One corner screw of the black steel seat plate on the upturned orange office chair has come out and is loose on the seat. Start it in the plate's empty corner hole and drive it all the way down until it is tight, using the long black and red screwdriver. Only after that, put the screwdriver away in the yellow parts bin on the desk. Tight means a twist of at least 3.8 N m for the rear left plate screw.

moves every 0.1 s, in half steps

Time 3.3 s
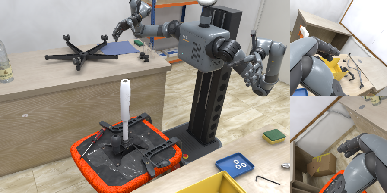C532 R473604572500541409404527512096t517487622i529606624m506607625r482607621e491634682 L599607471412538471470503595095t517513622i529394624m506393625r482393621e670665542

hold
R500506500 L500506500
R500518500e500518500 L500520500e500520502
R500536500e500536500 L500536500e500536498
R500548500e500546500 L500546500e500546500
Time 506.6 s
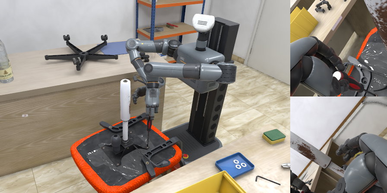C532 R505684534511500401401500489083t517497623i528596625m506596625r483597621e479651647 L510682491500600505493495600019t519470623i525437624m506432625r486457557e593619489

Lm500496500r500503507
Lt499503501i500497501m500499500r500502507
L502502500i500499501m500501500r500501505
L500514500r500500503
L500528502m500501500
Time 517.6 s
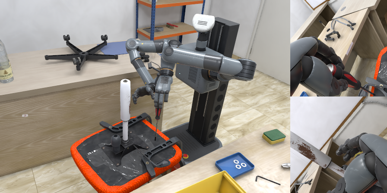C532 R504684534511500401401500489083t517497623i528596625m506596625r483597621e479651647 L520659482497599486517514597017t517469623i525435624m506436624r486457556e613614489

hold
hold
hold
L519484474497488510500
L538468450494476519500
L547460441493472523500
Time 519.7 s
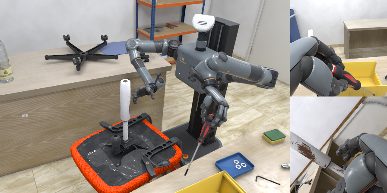C532 R504684534511500401401500489083t517497623i528596625m506596625r483597621e479651647 L563635418465577446431518570017t517469623i525435624m506436624r486457556e643626493

L555496410494480517500
L555498410494480517500
L555496410492480515500
L552496417492482513500
L532498449495488509500
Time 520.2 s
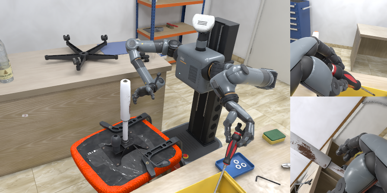C532 R504684534511500401401500489083t517497623i528596625m506596625r483597621e479651647 L578634393465569436418510556017t517469623i525435624m506436624r486457556e641626492

L510498483
hold
hold
hold
hold
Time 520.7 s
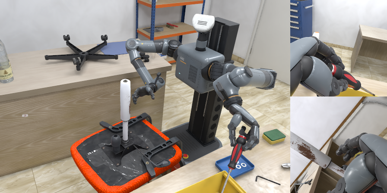C532 R504684534511500401401500489083t517497623i528596625m506596625r483597621e479651647 L579634391465567435416509554017t517469623i525435624m506436624r486457556e641626492

L493530495498504498500
L487560488496506498500
L484574484494506497500
L484572486494508497500
L485570488496508498500
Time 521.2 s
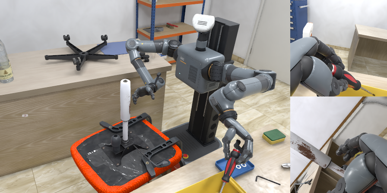C532 R504684534511500401401500489083t517497623i528596625m506596625r483597621e479651647 L576649388464566434419513558017t517469623i525435624m506436624r486457556e641628492

L487570488496508500500
L486570486496508500500
L486566486496506498500
L491540491496504498500
L498512498
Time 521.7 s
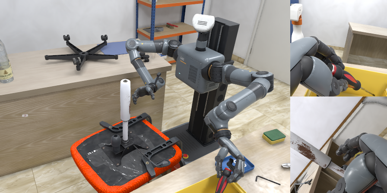C532 R504684534511500401401500489083t517497623i528596625m506596625r483597621e479651647 L572666384461565434423516562017t517469623i525435624m506436624r486457556e638629490

hold
hold
L498508500500502498500
L496518498498504498500
L498522496496504498500
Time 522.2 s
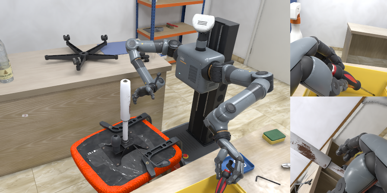C532 R504684534511500401401500489083t517497623i528596625m506596625r483597621e479651647 L572668384460564435424517563017t517469623i525435624m506436624r486457556e638630489

L496520496495504495500
L496520496495504495500
L496522498496504496500
L498520498496504498500
L498518498496504498500
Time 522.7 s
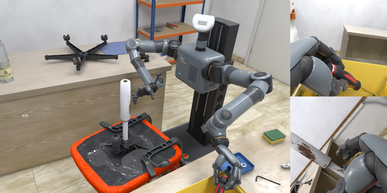C532 R504684534511500401401500489083t517497623i528596625m506596625r483597621e479651647 L571674383460563434427522565017t517469623i525435624m506436624r486457556e637631489

L498512498
hold
Lt504471488i499518494m500516492
hold
Lt503477492i499513496m500512494
Lt501492498i500505499m500504498
Lt500501500i500499500m500499500
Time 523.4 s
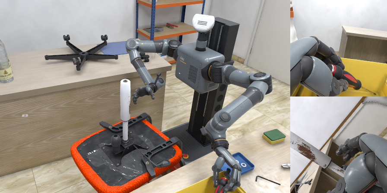C532 R504684534511500401401500489083t517497623i528596625m506596625r483597621e479651647 L571675383460563434428523566018t517470623i525434624m506436624r486457556e636631488

Lt500501500i500499500m500498500
Lt500501500i500498500m500498500
Lt500501500i500498500m500498500
Lt500506500i501494500m500494500r500501502
Lt500508500i501494500m500492500r500502505
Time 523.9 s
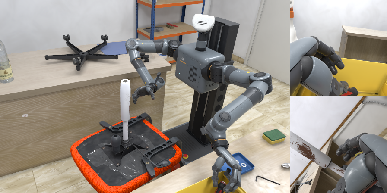C532 R504684534511500401401500489083t517497623i528596625m506596625r483597621e479651647 L571675383460563434428523566025t517474623i526431625m506432625r486457557e636631488

Lm500494500r500503506
Lm500498500r500502507
Lr500501505
Lr500500504
hold
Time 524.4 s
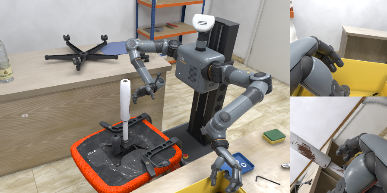C532 R504684534511500401401500489083t517497623i528596625m506596625r483597621e479651647 L571675383460563434428523566037t517480623i526426625m506426625r487460565e636631488

hold
hold
hold
L502470500t500501500i500499500m500499500
L504440502t500502500i500498500m500498500
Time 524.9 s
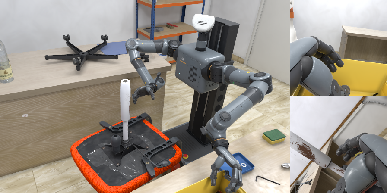C532 R504684534511500401401500489083t517497623i528596625m506596625r483597621e479651647 L571673382460563434428523566037t516480623i526426625m506426625r487460566e637631489

L505428509
L504430517502500498500t500503500i500497500m500497500
L500438530504500496500t500505500i500495500m500495500
L499440544507500495500t500503500i500498500m500497500
L497444562511500493500t500507500i501494500m500493500
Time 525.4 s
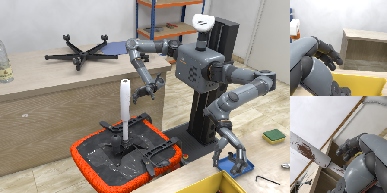C532 R504684534511500401401500489083t517497623i528596625m506596625r483597621e479651647 L572655389461566435429523566047t516485623i526421625m506421625r487460566e642629492

L495448576513500491500t500502500i500498500m500498500
L494450582515500490500t500507500i501493500m500494500
L492450584515500490500t500502500i500498500m500499500
L494448584515500490500t500507500i501494500m500494500
L495452578515500490500t500510500i501490500m500490500
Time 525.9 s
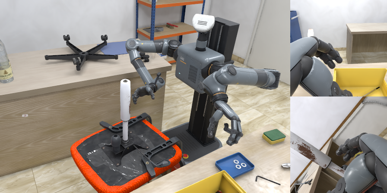C532 R504684534511500401401500489083t517497623i528596625m506596625r483597621e479651647 L571643409467575443430521569058t516491623i527416625m506416625r487460566e647628495

L496470548t500514500i501486500m500485500
L496490516504500498500
hold
hold
hold
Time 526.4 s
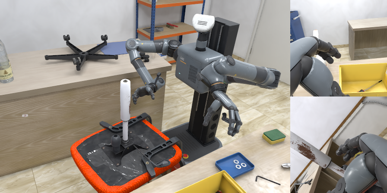C532 R504684534511500401401500489083t517497623i528596625m506596625r483597621e479651647 L570638417470580448431519570087t516505623i528402625m506401625r487460566e646627495

hold
hold
hold
hold
hold
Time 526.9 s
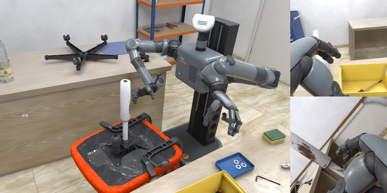C532 R504684534511500401401500489083t517497623i528596625m506596625r483597621e479651647 L570638417470580448431519570087t516505623i528401625m506401625r487460566e646627495

hold
hold
hold
hold
hold
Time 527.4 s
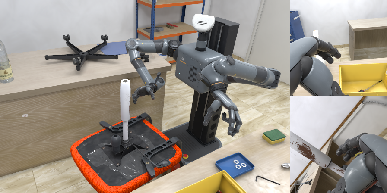C532 R504684534511500401401500489083t517497623i528596625m506596625r483597621e479651647 L570638417470580448431520570087t516505623i528401625m506401625r487460566e646627495

done
